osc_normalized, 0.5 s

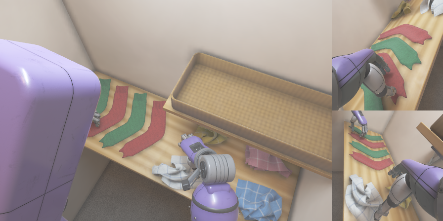R 380 -130 963, 0 0 -100, 65 76 0, 96, tips 15 -12 123, 21 106 124, 4 107 125, -13 107 122. L 369 309 838, 0 0 -100, -82 57 -1, 44, tips 15 -17 124, 21 -76 125, 4 -76 125, -12 -77 122. Base. Camera 132 -212 1748, 42 26 -87, 44 -90 -5

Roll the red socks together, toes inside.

[0.000, 0.000, 0.000, 0.000, 0.000, 0.000, -1.00, 0.000, 0.000, 0.000, 0.000, 0.000, 0.000, 0.000, 0.000, 0.000, 0.000, 0.000, 0.000, -0.002, -0.001, -0.087, 0.000, 0.000, 0.000, 0.08, 0.000, 0.000, 0.000, 0.000, 0.000, 0.000, 0.000, 0.000, 0.000, 0.000, 0.000, 0.000, 0.000, 0.000, 0.000]
